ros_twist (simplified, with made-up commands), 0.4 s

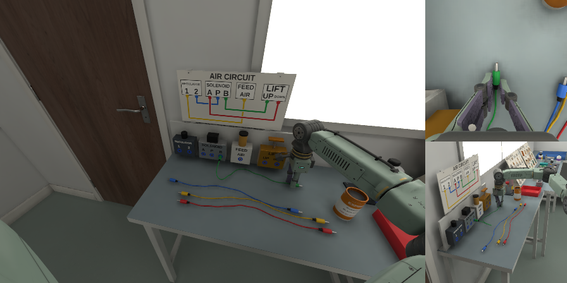R 779 -26 19, 2 -7 -100, -96 -26 0, 12. Base. Camera 233 44 516, 72 41 -55, 50 -87 0

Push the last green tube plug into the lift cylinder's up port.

twist: {linear: {x: -0.002, y: 0.001, z: 0.026}, angular: {x: 0.00, y: -0.01, z: 0.01}}
gripper: {position: 0.000}
cmd_vel: {linear: {x: 0.000, y: 0.000}, angular: {z: 0.000}}
